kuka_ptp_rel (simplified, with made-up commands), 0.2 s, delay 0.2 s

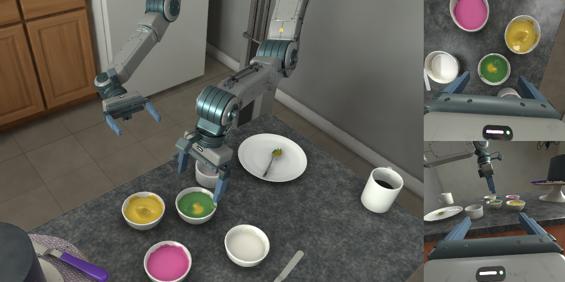R joints 47 -19 23 85 -62 69, 720 216 85, 17 98 -2, 98 -17 0, 110. L joints 52 24 49 17 -93 -16, 760 509 116, 17 0 -98, 0 -100 0, 110. Torso joints 891. Camera 1218 954 815, -55 -50 -67, -71 70 7

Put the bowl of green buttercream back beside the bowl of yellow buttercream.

R: PTP_REL {A1 -0.09, A2 -0.01, A3 0.19, A4 -0.08, A5 -0.01, A6 0.10}
L: PTP_REL {A1 0.05, A2 -0.04, A3 0.07, A4 -0.04, A5 -0.10, A6 0.05}
